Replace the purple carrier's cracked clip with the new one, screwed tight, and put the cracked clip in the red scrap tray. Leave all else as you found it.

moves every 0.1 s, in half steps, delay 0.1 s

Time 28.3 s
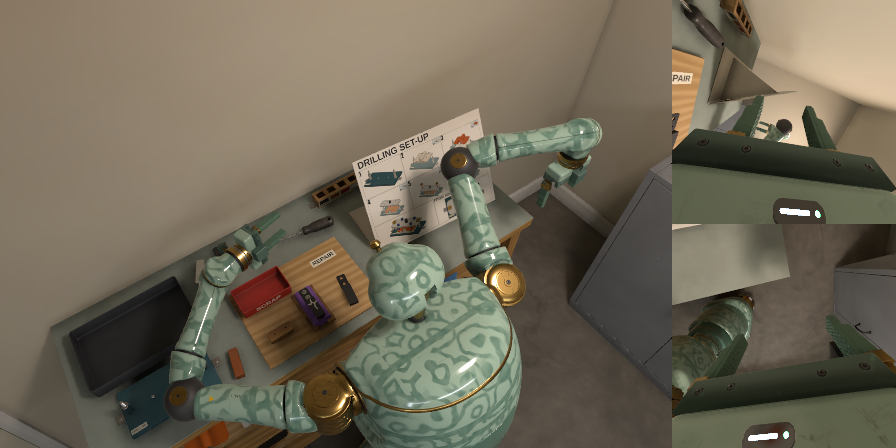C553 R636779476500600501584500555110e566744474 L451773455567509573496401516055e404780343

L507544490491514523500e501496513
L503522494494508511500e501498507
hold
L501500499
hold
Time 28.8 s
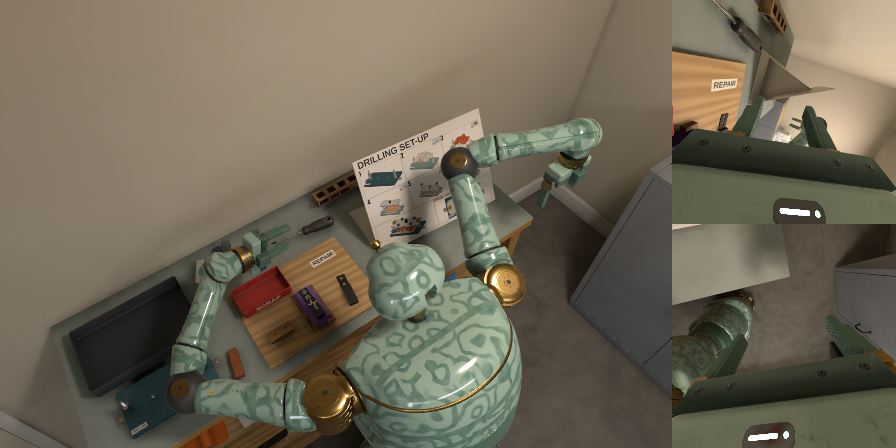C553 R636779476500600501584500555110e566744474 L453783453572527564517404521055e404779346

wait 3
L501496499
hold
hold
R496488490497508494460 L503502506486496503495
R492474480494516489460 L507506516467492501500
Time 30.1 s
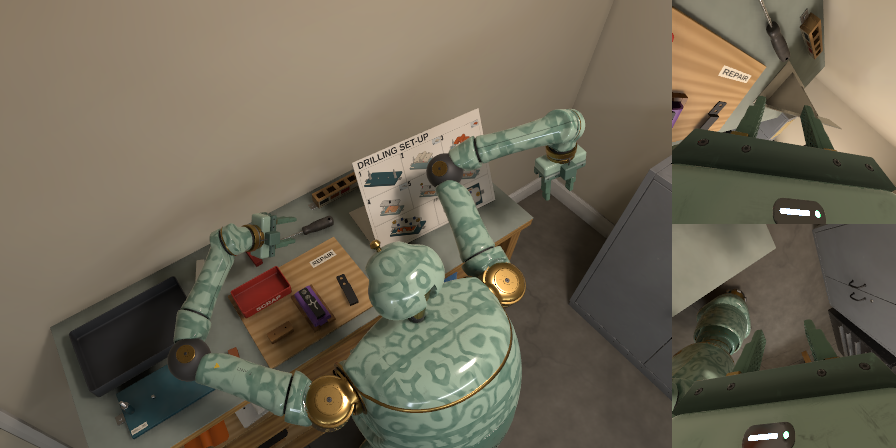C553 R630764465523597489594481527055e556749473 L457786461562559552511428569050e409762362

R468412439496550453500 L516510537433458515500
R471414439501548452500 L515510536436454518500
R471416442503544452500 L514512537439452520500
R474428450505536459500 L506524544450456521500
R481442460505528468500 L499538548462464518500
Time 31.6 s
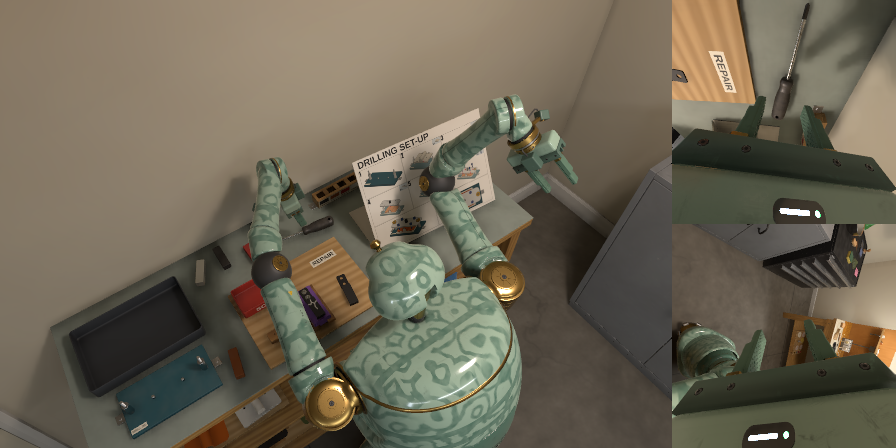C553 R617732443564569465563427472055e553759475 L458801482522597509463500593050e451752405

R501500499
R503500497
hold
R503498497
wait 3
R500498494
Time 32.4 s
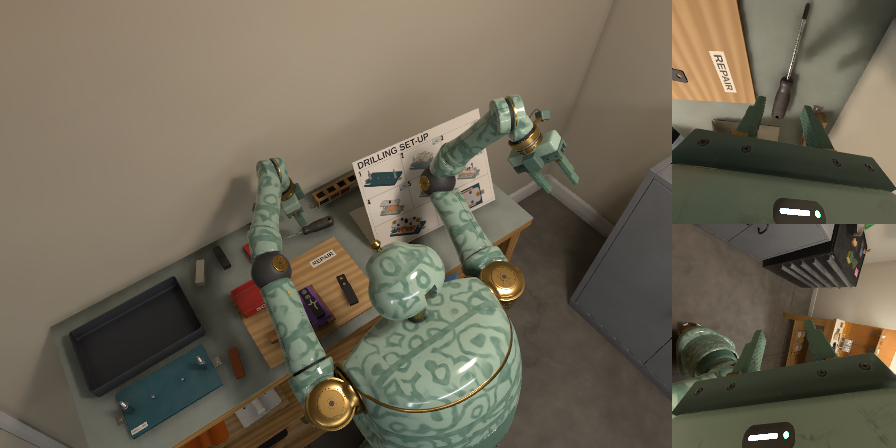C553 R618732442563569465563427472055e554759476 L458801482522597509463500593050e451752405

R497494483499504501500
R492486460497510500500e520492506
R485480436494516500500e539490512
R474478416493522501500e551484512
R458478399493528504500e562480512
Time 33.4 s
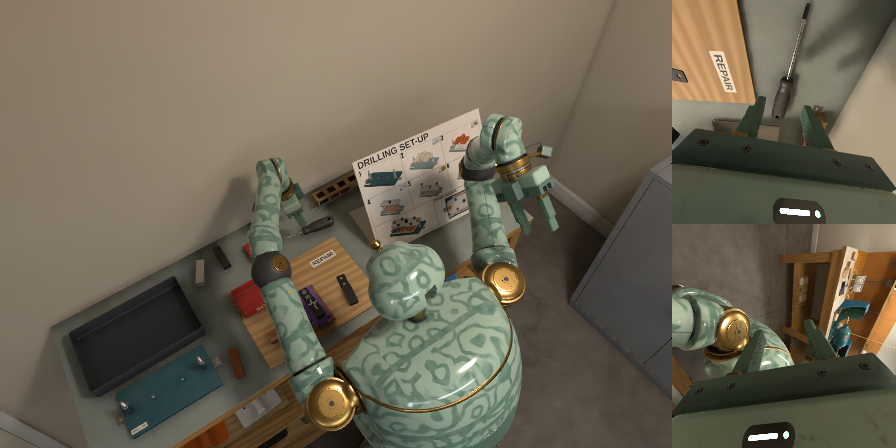C553 R593728407535569437555430453055e579752479 L458801482522597509463500593050e451752405

R388544500502538525500e606498486
R402554526507536524500e604504480
R417558544508532523500e599510476
R437556553510526521500e588512473
R455554557511520517500e577514473
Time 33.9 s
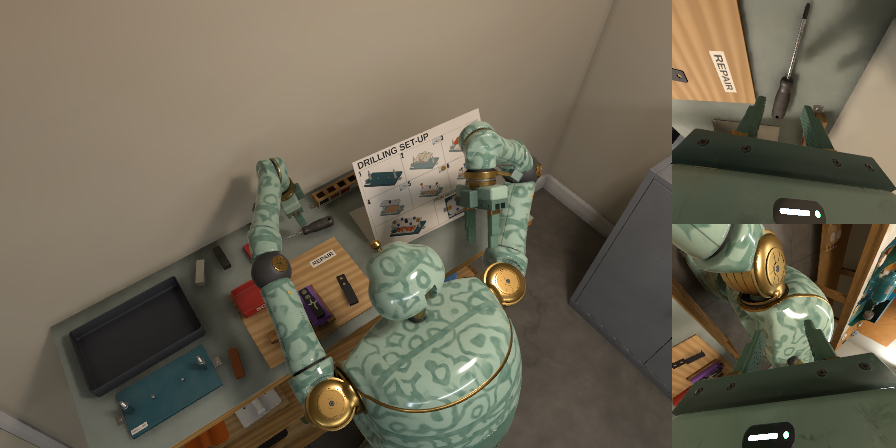C553 R566742412500576435550444434055e606753475 L458801482522597509463500593050e451752405

R471548553510516513500e563516475
R482538542507512510500e547514479
R493528530506508506500e531512486
R498516516504504504500e519506490
R499506504
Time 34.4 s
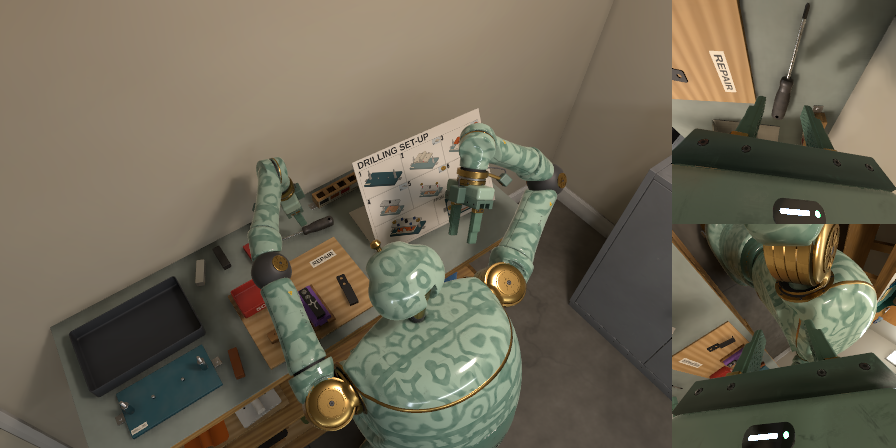C553 R561753424486579440547452426055e622757470 L458801482522597509463500593050e451752405

hold
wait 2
R501498499
hold
L500508500
L501520501
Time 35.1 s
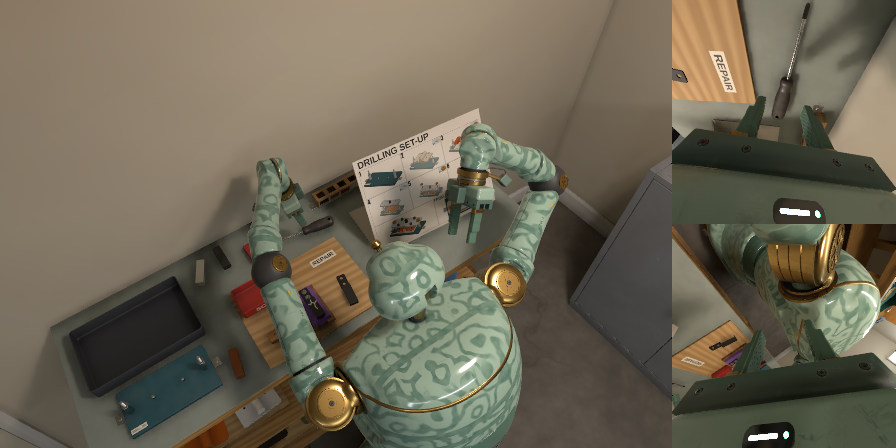C553 R561754425485579441547453426055e623757469 L458801482522597509463500593050e451752405

L503534503
L504548504
L506556506
L508554506
L510544504
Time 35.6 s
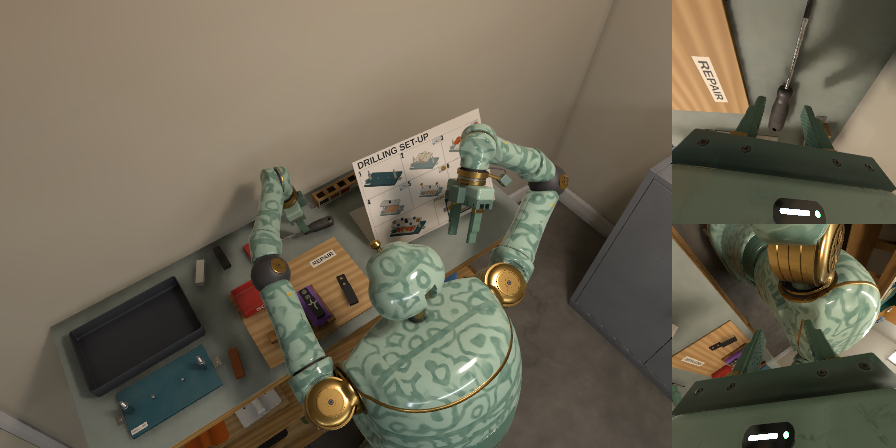C553 R561754425485579441547453426055e623757469 L459812484522597509463500593050e449757406

L508534503
L507524502
L504516501
L503510500
hold
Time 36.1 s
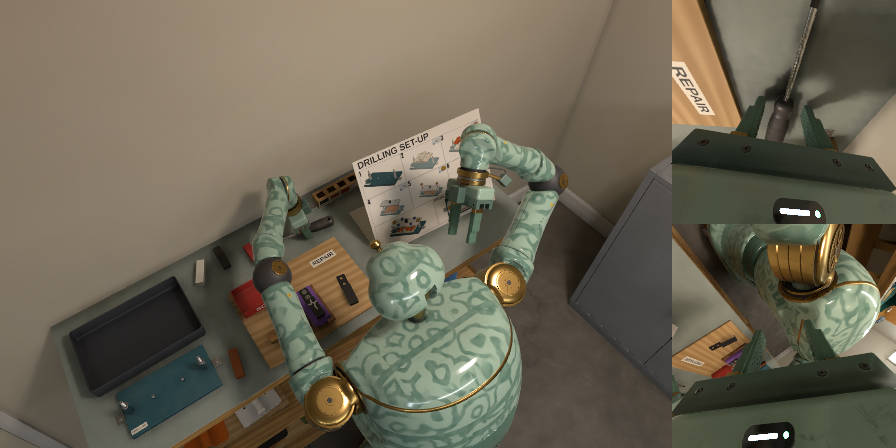C553 R561753425485579441547453426055e623757469 L461821485522597509463500593050e449762407

hold
hold
L501502499
L503504500
L503504500
hold
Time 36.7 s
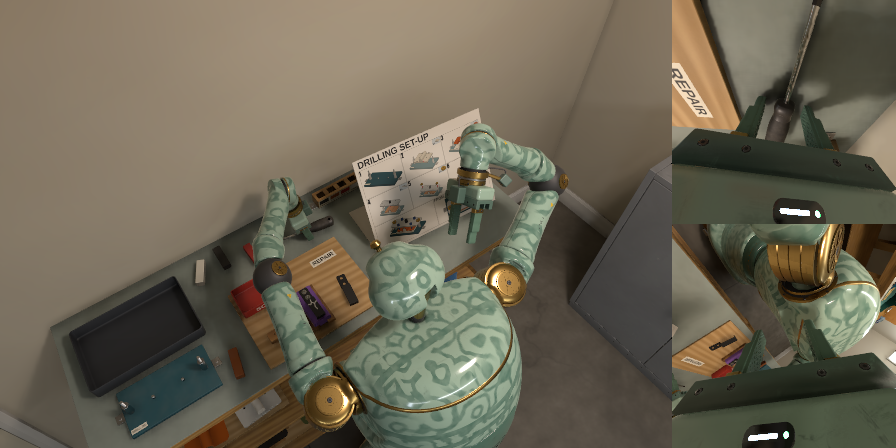C553 R561753425485579441547453426055e623757469 L462822485522597509463500593050e449762407

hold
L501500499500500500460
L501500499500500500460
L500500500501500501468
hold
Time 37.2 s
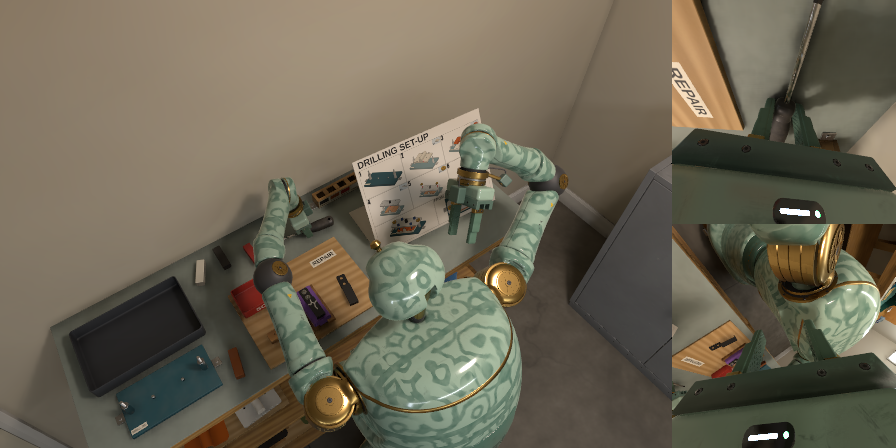C553 R561753424485579441547453426055e623757469 L462822485522597509463500593026e450762407

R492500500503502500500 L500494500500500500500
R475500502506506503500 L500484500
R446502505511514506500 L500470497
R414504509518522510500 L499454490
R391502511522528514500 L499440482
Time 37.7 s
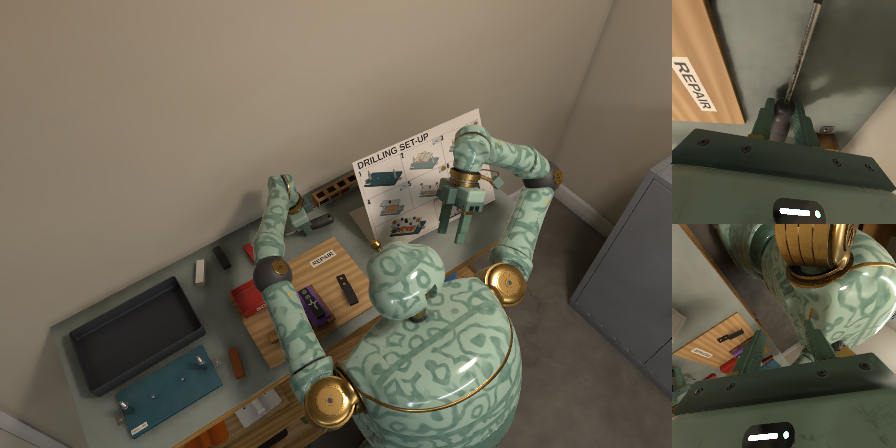C553 R552754426478582447543460419055e619755471 L462818484522597509463500593027e450761407

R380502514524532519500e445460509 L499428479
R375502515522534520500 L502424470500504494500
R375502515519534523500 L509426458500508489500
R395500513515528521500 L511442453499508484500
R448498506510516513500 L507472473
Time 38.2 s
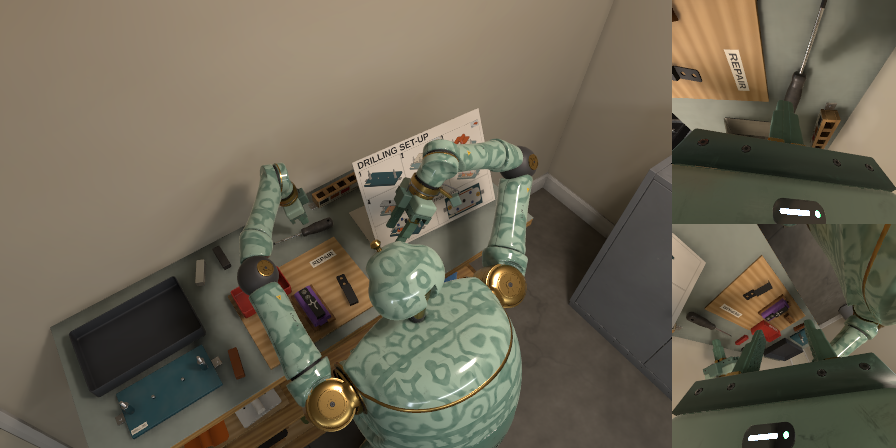C553 R519755430453585475521483404055e602745474 L463799476527596509466501594000e444748400

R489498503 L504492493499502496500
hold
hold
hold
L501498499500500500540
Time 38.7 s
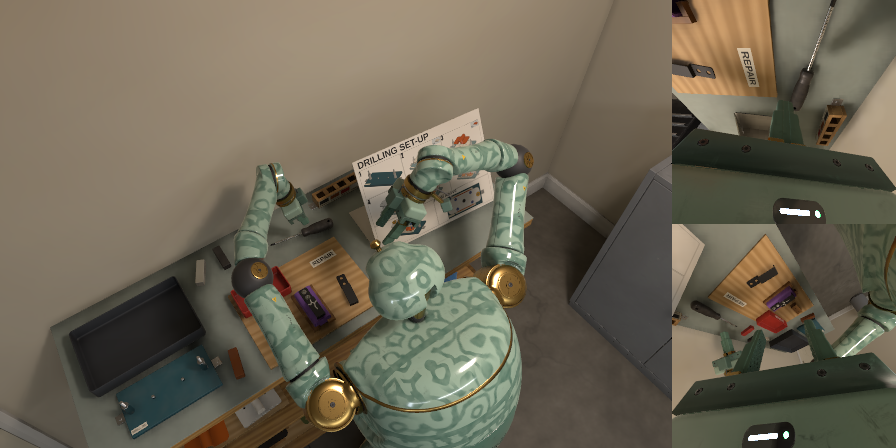C553 R515755431449583480518487402055e599743474 L463797474531595508468503595000e441746398

L501498499500500500540
L501498499500500500540
L499500499500500500522
hold
hold
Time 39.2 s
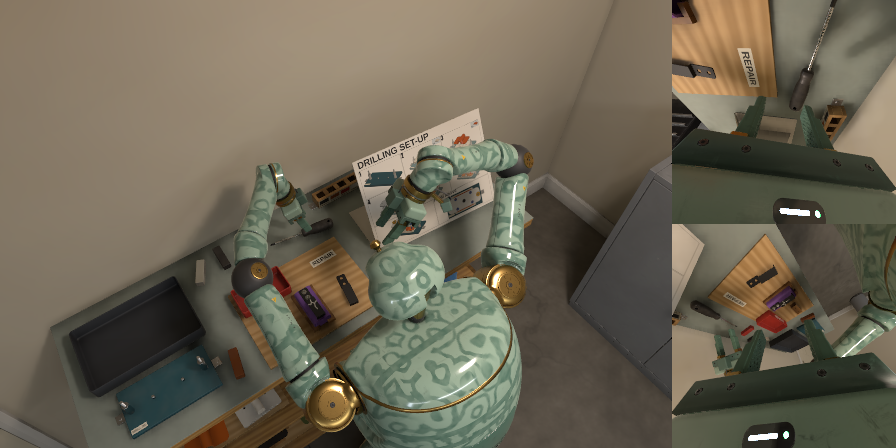C553 R515755431449583480518487402055e599743474 L463797474531595508468503595050e441746398

L500500500
L497510506
L490522513500498500500
L483536522500496500500
L481546527
L486550525501498501500
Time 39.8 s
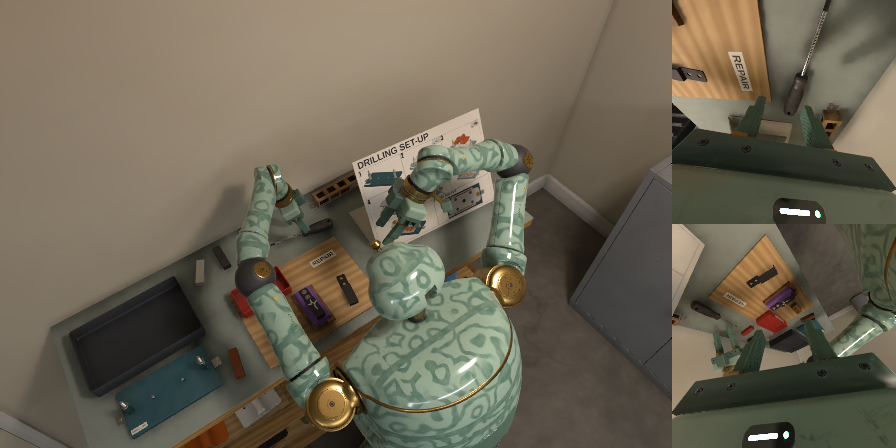C553 R515755431449583480518487402055e599743474 L461802477531595508467503594050e443751400

L491552520501496501500
L501550513
L513548507
L513542504
L511532503
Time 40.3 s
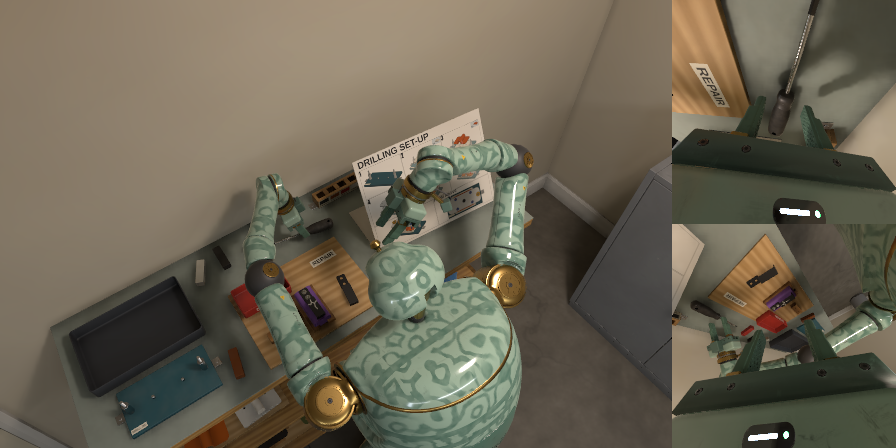C553 R515755431449583480518487402055e599743474 L460816482530595509465503594050e445760405

L507522502
L506512500
hold
hold
L499500499500500500460
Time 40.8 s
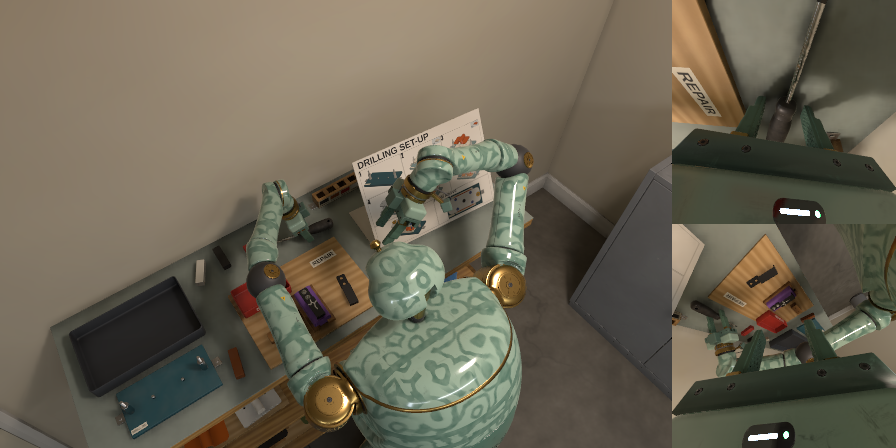C553 R515755431449583479518487402055e599743474 L462822483530595509465503594050e446763406

L500500500500500500460
L500498500500500500468
hold
hold
hold
L501488499
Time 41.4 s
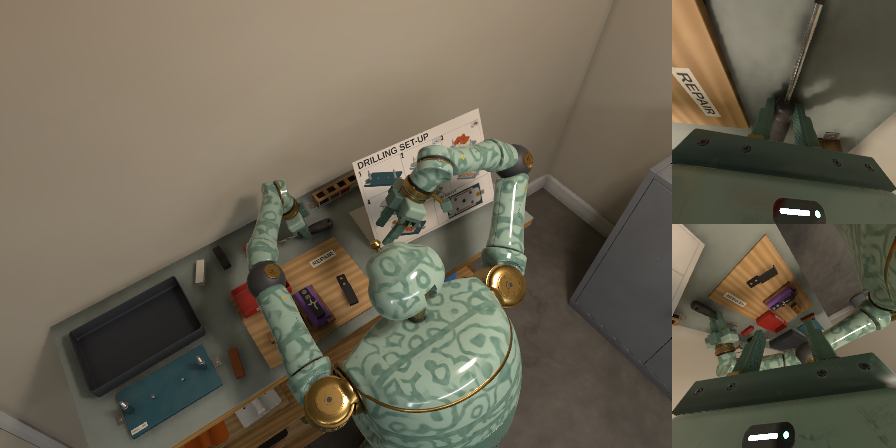C553 R515755431449583479518487402055e599743474 L462822483530595509465503594026e446763406

R499498499 L500476497
R490496504501502499500 L500462492
R477494508503504500500 L497448486
R456488518504508501500 L495432483
R433482529506510500500 L496422476500502494500
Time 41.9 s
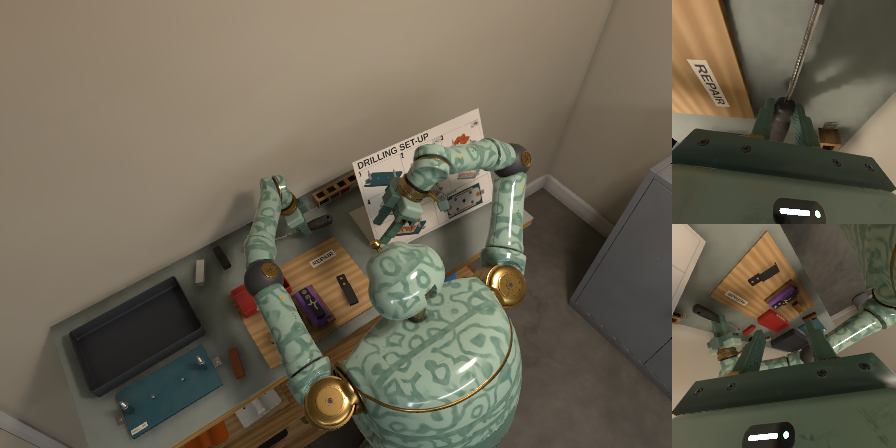C553 R513754432449584481516488402055e597742474 L461814481530595509465502594026e445758404

R420478536508512500500 L499420467500506486500
R412478538510514502500 L505420456500512475500
R416478537510514502500 L515418438503518455500
R422478534507514502500 L521414421508524436500
R433482529506512503500 L520414414512526427500
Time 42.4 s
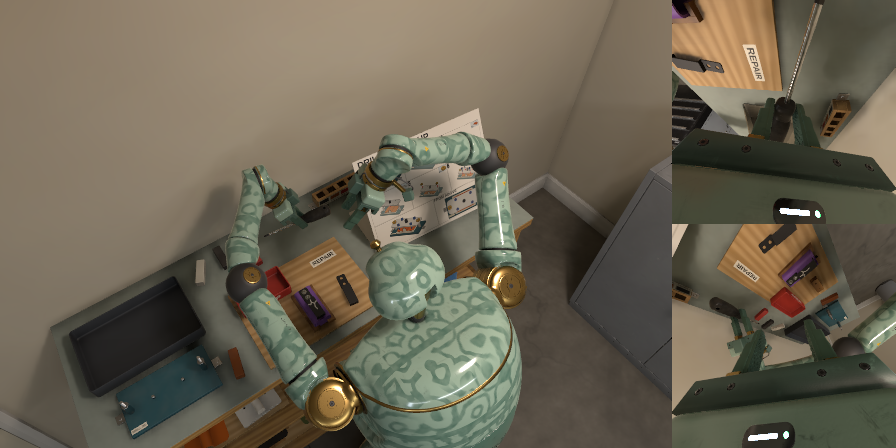C553 R492749442447585493505495400055e580734471 L462793471549587507474507596026e435750395

R449486522506510503500 L519418417515526424500
R467490515506506503500 L519428428516520434500
R480494508 L514440442513514448500
R493496504501502501500 L508458459509510463500
L505476476505506476500
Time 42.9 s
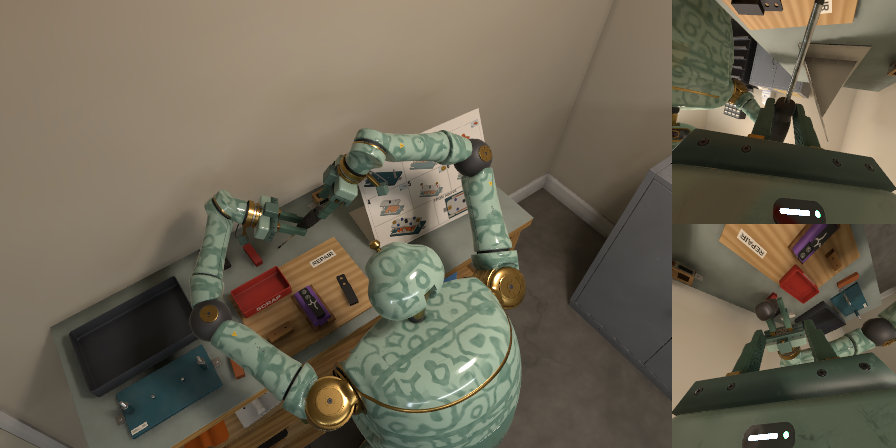C553 R479746448446584500498499400055e571731468 L467772451591542502497502600026e417759378

L503490489
L501496496
hold
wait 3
L503500500
hold
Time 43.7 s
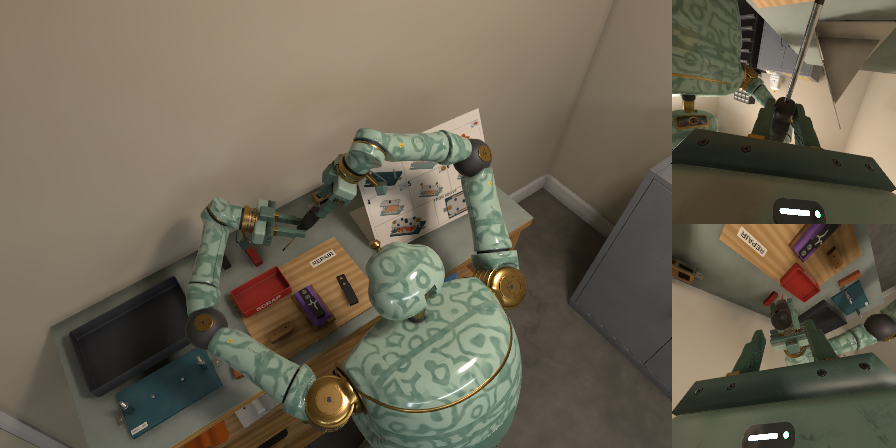C553 R479746448446584501497499400055e571731467 L467769448595532500500500600026e415762376

L503500500
hold
hold
hold
R496508499
R490520501
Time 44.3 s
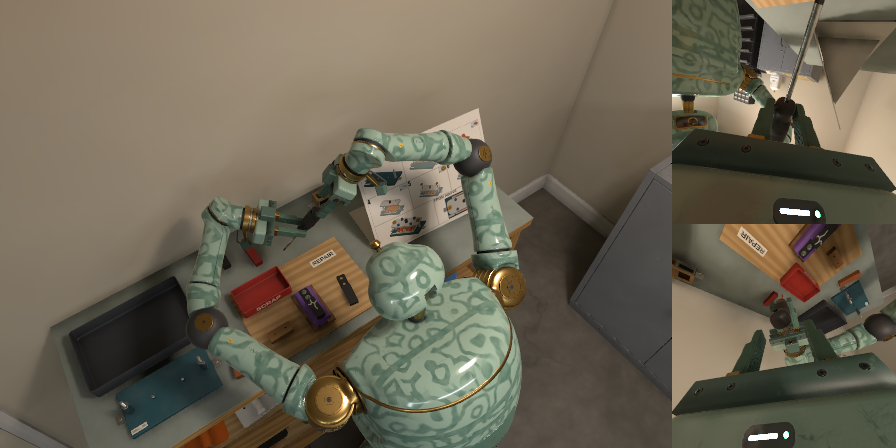C553 R479746448446584501497499400055e571731467 L468769448595532500500500600026e415762376

R486534503
R482544504501502501500
R479544504
R477540500
R477538500
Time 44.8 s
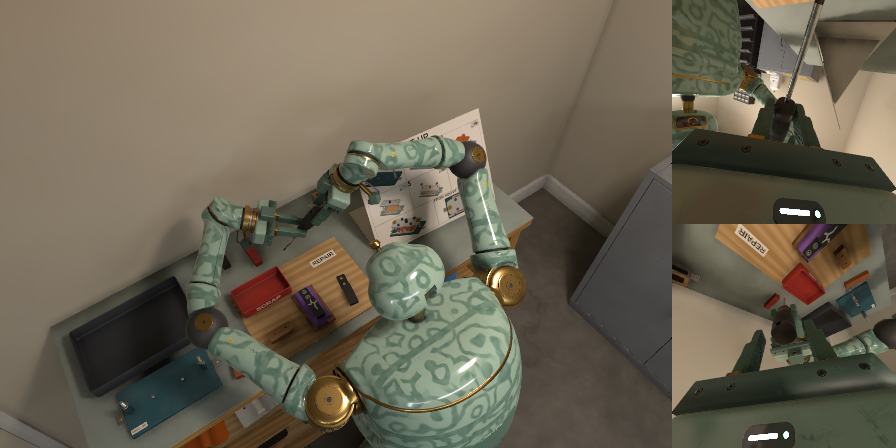C553 R474755449445584502496500400055e568735470 L468769448595532500500500600026e415762376

R479534501
R483524500
R490516498
R496506499
hold
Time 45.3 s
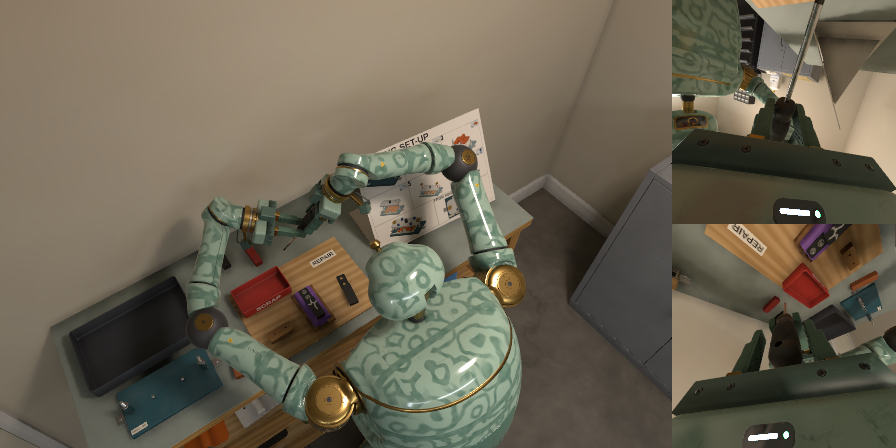C553 R469764449445584502497500400055e564739471 L468769448595532500500500600026e415762376

hold
R501498499500500500460
R501498499500500500460
R501498499500500500463
hold
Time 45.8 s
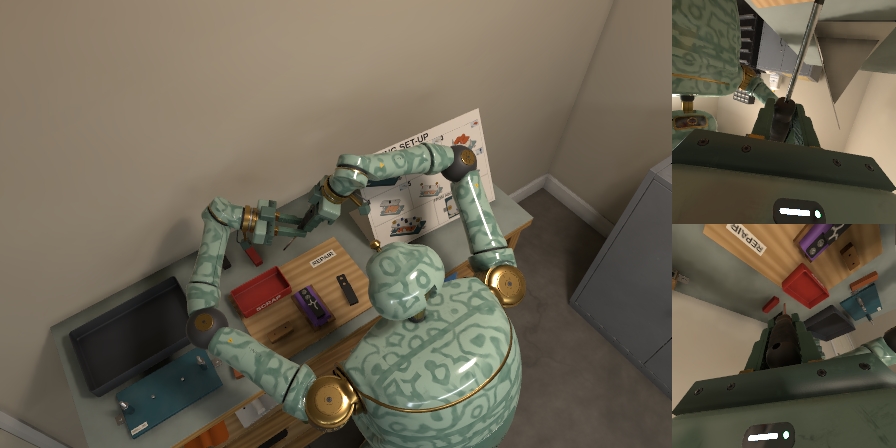C553 R469764449445584501497500400033e564739471 L468769448595532500499500600026e415762376

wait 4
L501498496501500499524
hold
L500498497
hold
L494498500
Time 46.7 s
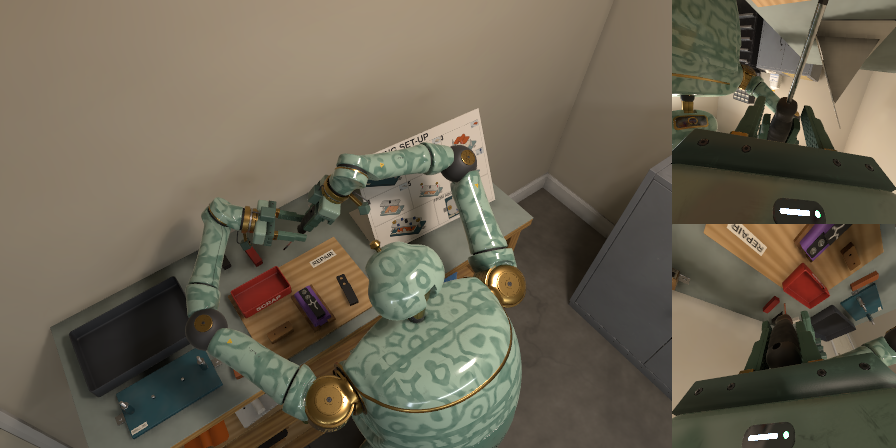C553 R469764449446584502497500400033e564739471 L468769448595531501499500600050e415762376

L482492498
R500498492496506496500 L462486495501500501500
R496498479489518489500 L441480494501502504500
R491498462480534480500 L431486478508504511500
R488496445474552470500 L433498454519508526500e489466466
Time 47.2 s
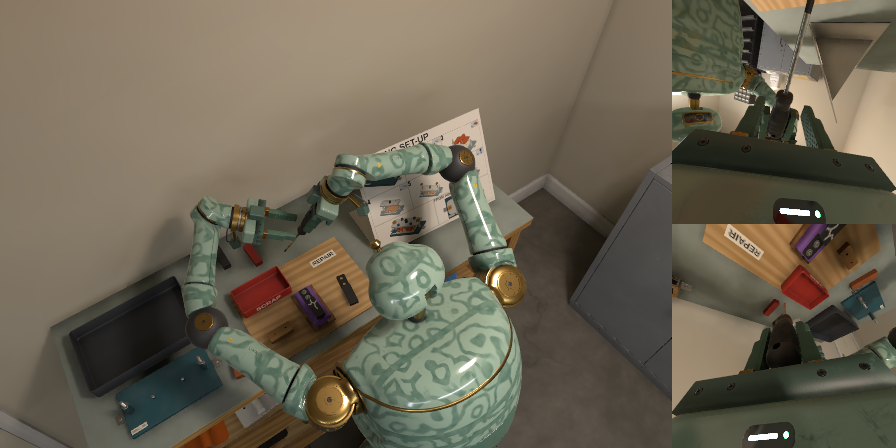C553 R469764448449586501490496401033e562738470 L459767447595533500500499600050e416761376

R487494435472564463500 L442514428528514540500
R487494432476568461500 L455528407535522553500
R487494432482570462500 L462536398537530561500
R488496433486570460500 L463536396536534563500
R489506443491560467500 L462536398530538563500
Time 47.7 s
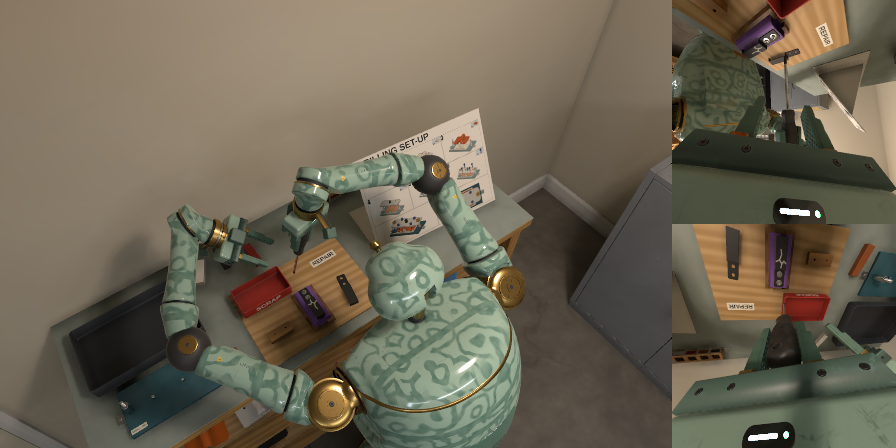C553 R465763431481598501432488427033e542728451 L444772427574567500521476595050e410752357

R492524460496542479500 L459536398526540561500
R499532482500522489500 L462532400520542561500
R502526493500508494500 L463530402513544560500
R501516499 L466524413509542552500
L471520427506534544500
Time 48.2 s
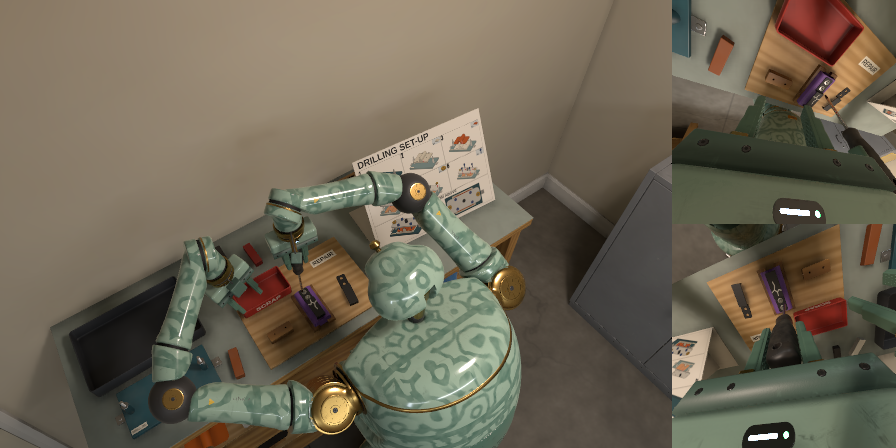C553 R463768422500600501410500456033e531729440 L433782400526596500568481571050e409750331

L478514446501526533500
R501498499 L486508466498516521500
L495504483498508513500
hold
hold
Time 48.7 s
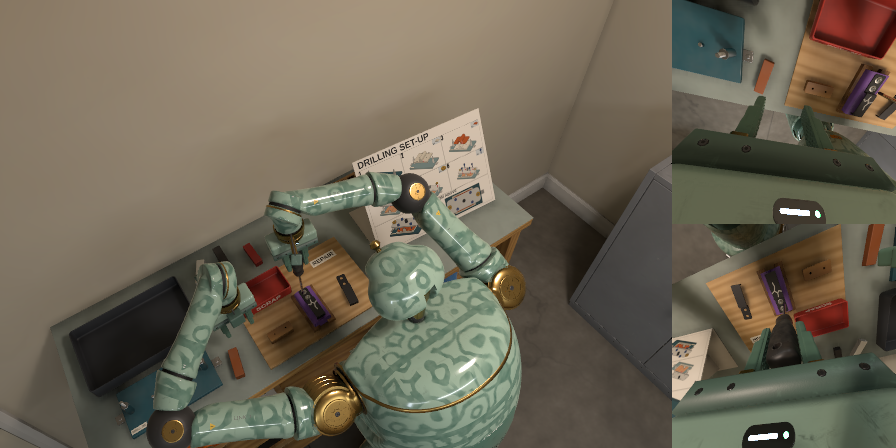C553 R463769422500600501410500456033e531729440 L427785387500600500584500555050e410752320

hold
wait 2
R501498501
hold
R500498500
hold
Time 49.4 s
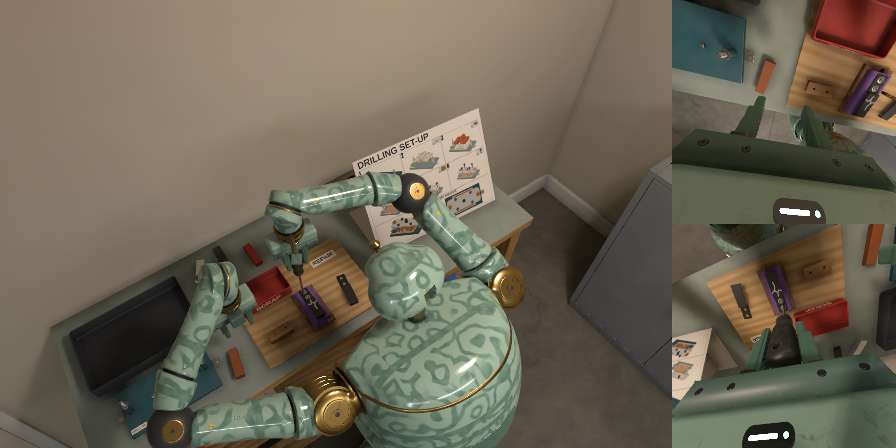C553 R463769422500600501410500456033e531729440 L427785387499600500584501554050e410752320

hold
R504496501500548500500
R506496503499594499500
R504496504499608499500 L501498499
R504498504500608497500
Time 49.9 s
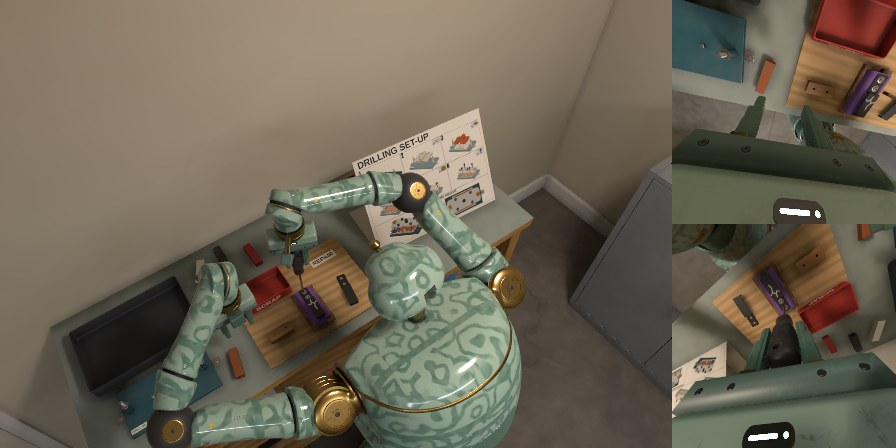C553 R463769423500600501401500489033e531729441 L427785387499600500584501554050e410752320

R506498503500608497500
R506498503500610500500
R507498504500608500500
R507496504499610499500
R504496504499610499500
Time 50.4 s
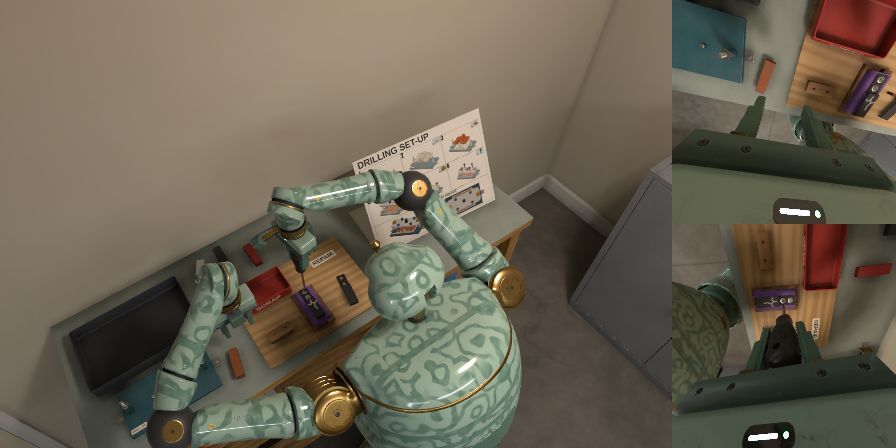C553 R464769424500600501441499581033e533729442 L427785387499600500584501554050e410752320

R503496503500602497500
R504498501500564497500
R503498500500522500500
hold
hold
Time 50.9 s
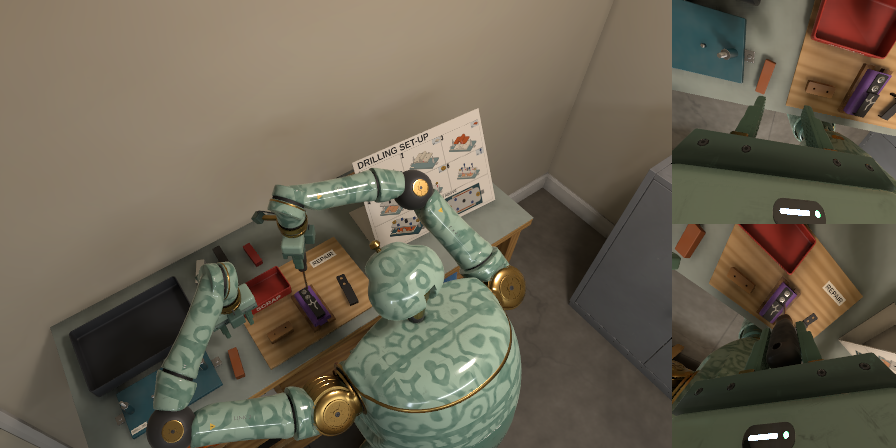C553 R465768425500600501507499600033e533729443 L427785387499600500584501554050e410752320

hold
R500524494
R499544493
R499536493
R499518493
